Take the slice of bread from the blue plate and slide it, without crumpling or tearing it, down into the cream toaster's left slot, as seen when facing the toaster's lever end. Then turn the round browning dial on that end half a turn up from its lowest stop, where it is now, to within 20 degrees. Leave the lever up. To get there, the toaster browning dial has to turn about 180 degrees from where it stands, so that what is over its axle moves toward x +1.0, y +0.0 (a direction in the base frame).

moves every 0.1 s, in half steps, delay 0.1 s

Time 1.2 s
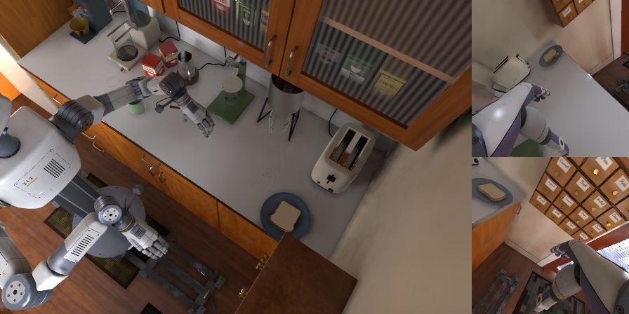C565 R430787304500600500582500443096t515488623i521606624m504606625r487607622l472604602e352758261 L460798421500600500418500557096t515512623i521394624m504394625r487393622l472396602e393804473

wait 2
Li501500500r500511501l500502501
Li502500500m501500500r500542494l502524507
Li502500500m502500500r502563467l506554496
Lr503549448l507560468
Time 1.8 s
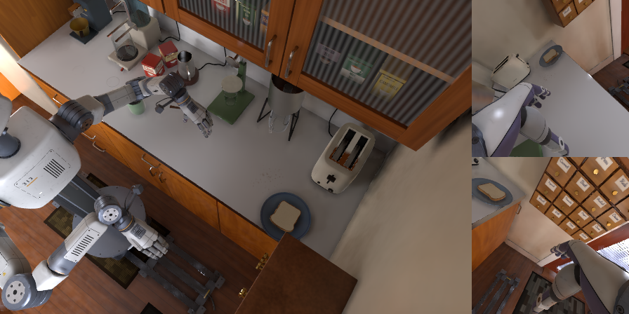C565 R430787304500600500582500443096t515488623i521606624m504606625r487607622l472604602e352758261 L460798421500600500418500557096t515512623i523395624m505394625r488440612l474426609e393804473

Lr502521458l505536455
Ll501510466
Ll500499485
Lr500500498
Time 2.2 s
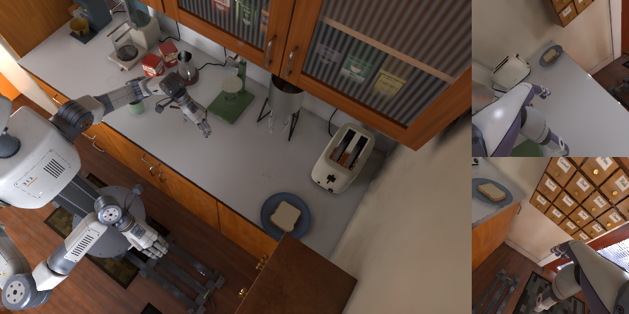C565 R430787304500600500582500443096t515488623i521606624m504606625r487607622l472604602e352758261 L460798421500600500418500557096t515512623i523394624m506394625r490461570l478462562e393804474

R500498500 Lr500500498l500499497
R500492500e500492500 L500502500r500500498e496498498
R500486500e500486500 Lr500500498e493496498
R500480500e500478500 Ll501500500e489492496
